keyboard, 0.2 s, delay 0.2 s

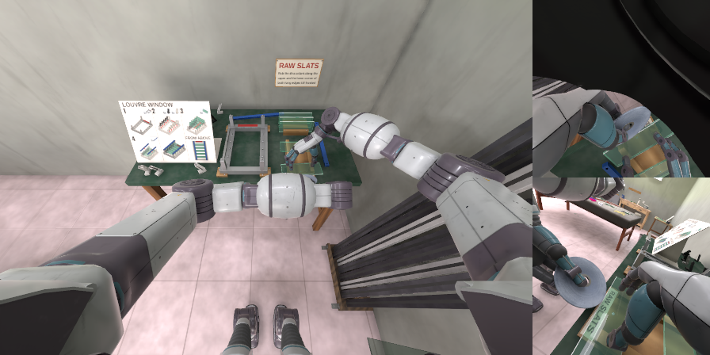R 175 678 563, 0 98 -19, -99 -2 -11, 90, tips 20 1 153, 34 111 155, 9 111 152. L 187 667 451, -8 33 94, 2 -94 33, 0, tips 21 -46 153, 33 -64 155, 8 -60 151. Base. Head 0 54. Camera 727, 0 81 58, 100 0 0

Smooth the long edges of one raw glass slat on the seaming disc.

R> x15 L> k6 q1 l2
